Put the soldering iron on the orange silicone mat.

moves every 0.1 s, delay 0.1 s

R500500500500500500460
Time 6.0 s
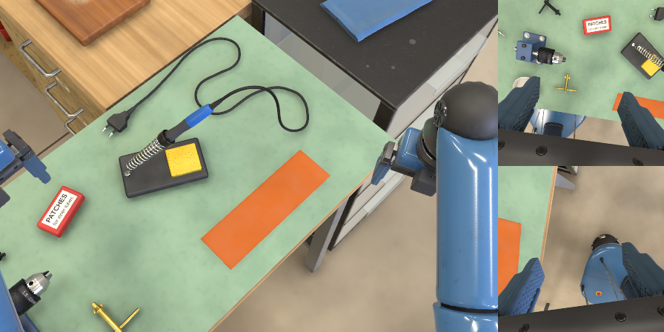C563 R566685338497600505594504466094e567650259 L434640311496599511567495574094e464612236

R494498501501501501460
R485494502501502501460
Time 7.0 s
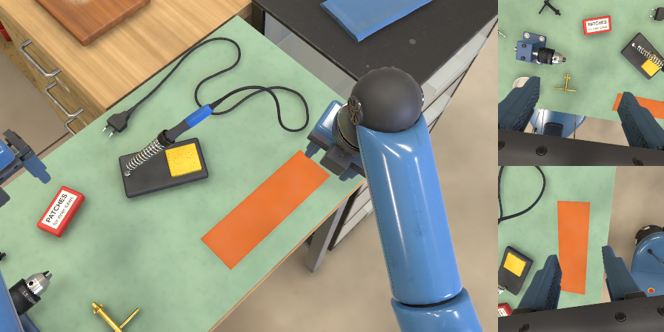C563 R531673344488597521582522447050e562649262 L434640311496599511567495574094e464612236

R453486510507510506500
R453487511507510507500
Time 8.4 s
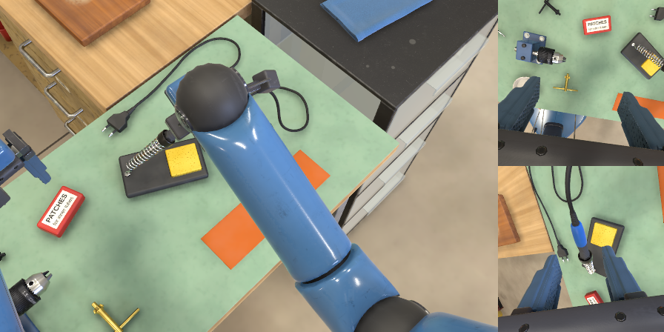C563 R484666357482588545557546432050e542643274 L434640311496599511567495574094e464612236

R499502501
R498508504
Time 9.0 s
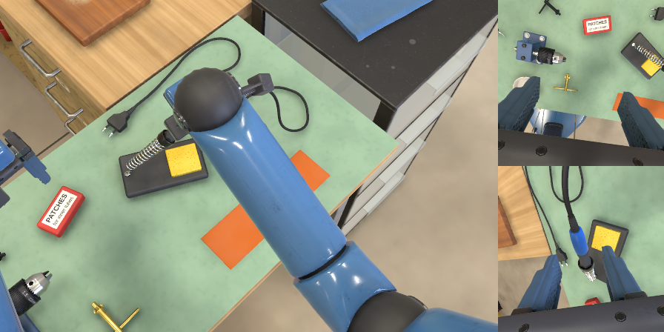C563 R482674361482588544557546432050e542642275 L434640311496599511567495574094e464612236

R497516508
R498507504
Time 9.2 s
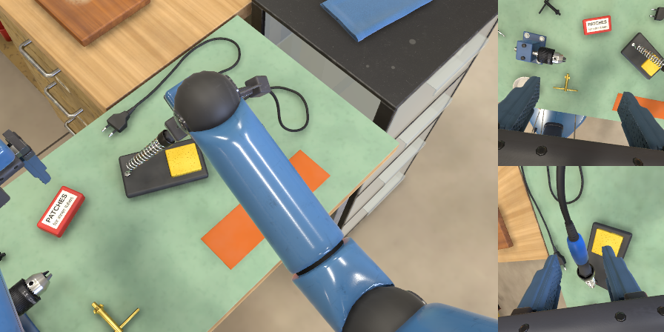C563 R481678364482588544557546432050e541642276 L434640311496599511567495574094e464612236

R499501500
hold
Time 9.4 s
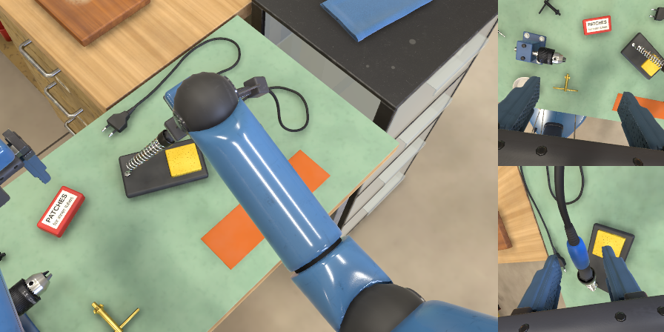C563 R480680364482588544557546432050e541641277 L434640311496599511567495574094e464612236

hold
hold
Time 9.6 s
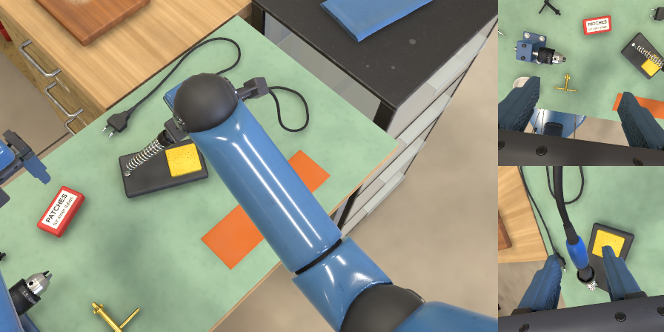C563 R480679364482588544557546432050e541641277 L434640311496599511567495574094e464612236

R500500500499500500460
R500500500499500500460
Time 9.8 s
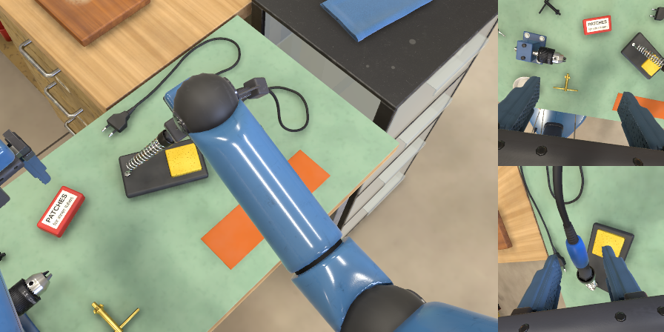C563 R481680364481588544557546432050e541641277 L434640311496599511567495574094e464612236

R500499500500500500460
R501499500501500500460
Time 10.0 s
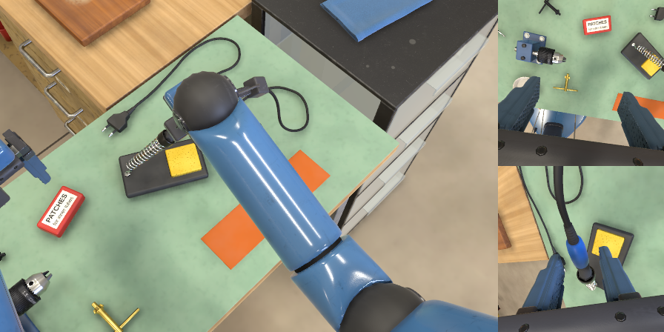C563 R480680364482588543557546432036e541641277 L434640311496599511567495574094e464612236

R501500500500500500471
R500500499
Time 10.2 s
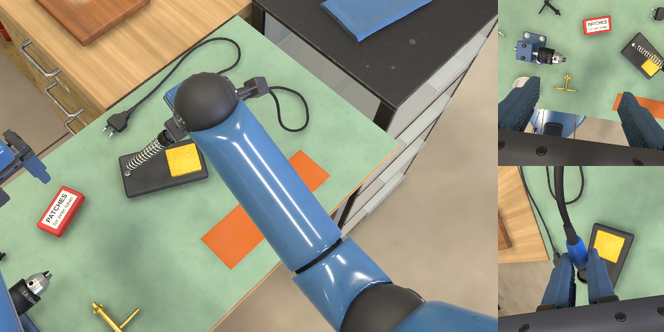C563 R481680364482588544557546432018e541641277 L434640311496599511567495574094e464612236

hold
hold
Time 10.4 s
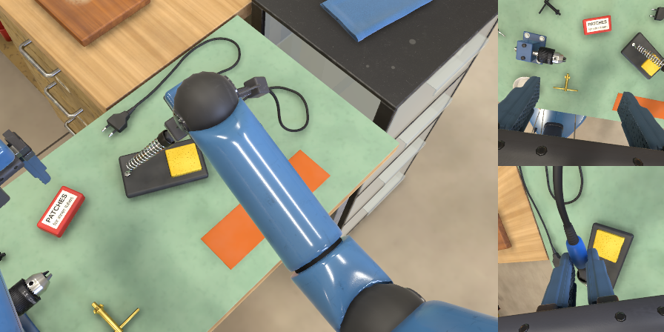C563 R481679364482588544557546432018e541641277 L434640311496599511567495574094e464612236

hold
hold
R508493502
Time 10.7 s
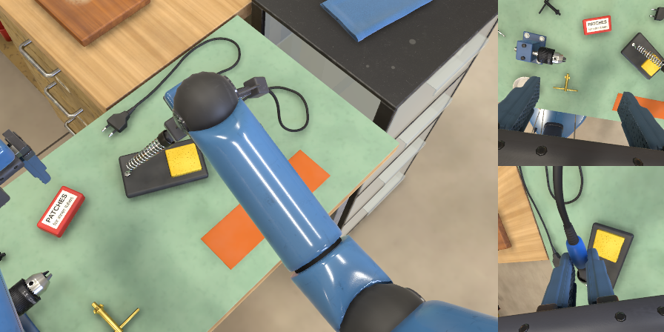C563 R481680364482588544557546432018e541641277 L434640311496599511567495574094e464612236

R517486505
R524481507
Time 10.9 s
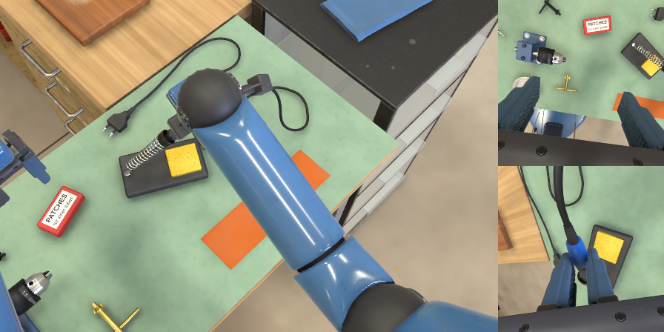C563 R483678365481588544557546432018e541641277 L434640311496599511567495574094e464612236

R528477508
R532474509
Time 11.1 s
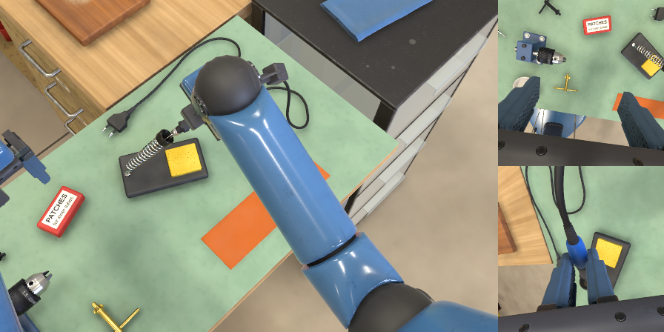C563 R488673366481588544557546432018e543642277 L434640311496599511567495574094e464612236

R534473509
R538473510
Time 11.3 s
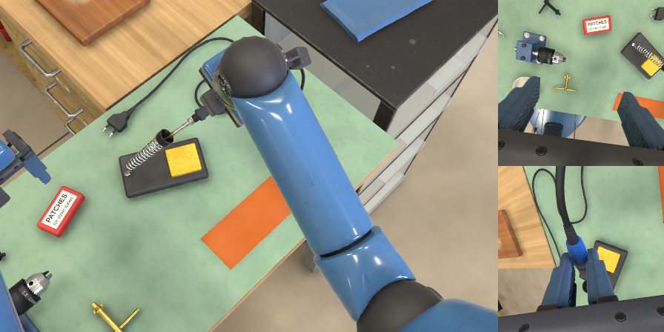C563 R496667369481588544557546432018e546642278 L434640311496599511567495574094e464612236

R542474511500500501500
R546480511500499502500
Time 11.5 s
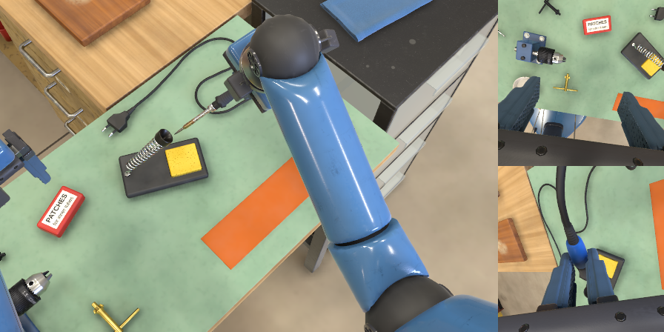C563 R505661371481588543557546432018e548642280 L434640311496599511567495574094e464612236

R548489511499497503500
R549498511498495504500
